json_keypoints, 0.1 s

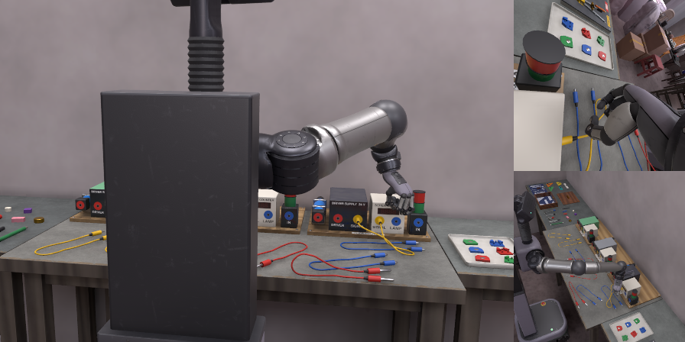R 529 -414 89, 17 16 -97, -67 -70 -23, 7, tips 15 25 90, 15 54 92, 6 36 62, -9 34 55. Base. Camera -902 -234 469, 97 14 -19, 14 -99 1
{"arm": {"points": [508.3, -432.7, 206.1, 538.0, -404.4, 92.6, 519.7, -423.5, 86.3], "thumb": [14.6, 25.0, 90.3], "index": [15.0, 53.5, 92.0], "middle": [5.6, 36.2, 62.3], "ring": [-8.7, 33.8, 55.0]}, "base": [0.0, 0.0, 0.000]}

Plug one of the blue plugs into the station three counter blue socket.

{"arm": {"points": [482.4, -447.6, 176.4, 535.1, -429.6, 69.2, 510.6, -438.1, 59.4], "thumb": [14.4, 25.3, 90.0], "index": [15.0, 53.2, 92.1], "middle": [5.6, 36.2, 61.9], "ring": [-8.7, 33.6, 55.0]}}
